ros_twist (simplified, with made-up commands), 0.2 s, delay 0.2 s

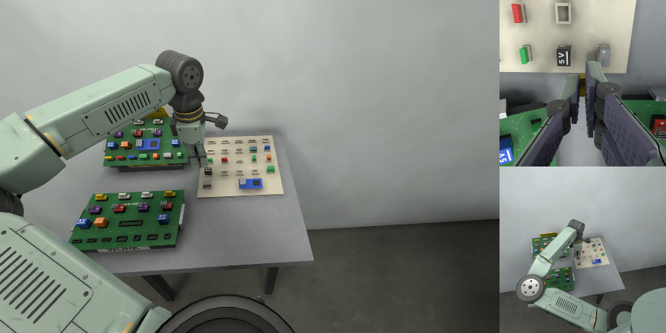R 695 -6 94, 1 0 -100, -98 21 -1, 4. Base. Camera 234 -21 529, 67 -18 -72, -26 -96 0

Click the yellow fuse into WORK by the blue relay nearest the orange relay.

twist: {linear: {x: -0.098, y: 0.243, z: -0.002}, angular: {x: 0.00, y: 0.01, z: 0.04}}
gripper: {position: 0.000}
cmd_vel: {linear: {x: 0.000, y: 0.000}, angular: {z: 0.00}}
